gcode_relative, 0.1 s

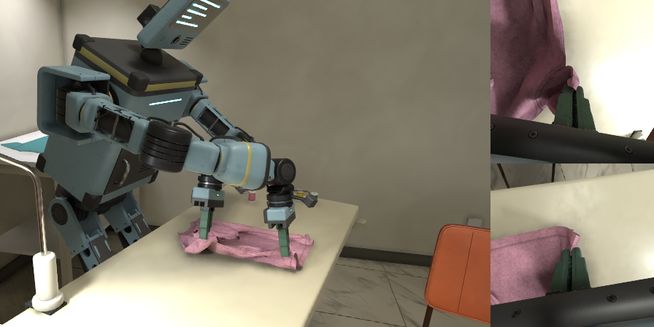R 610 -124 809, 22 -12 -97, 6 -99 14, 2. L 404 -182 833, 8 -34 -94, 3 -94 34, 3. Base. Camera 857 -1044 1303, -36 89 -27, 92 39 5

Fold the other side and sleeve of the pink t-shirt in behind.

T1 G91 G1 X0.4 Y-4.3 Z-2.9 A1.4 B0.4 C-0.2 S0.0
T2 G91 G1 X1.0 Y-6.6 Z-6.1 A0.6 B0.0 C0.9 S0.0
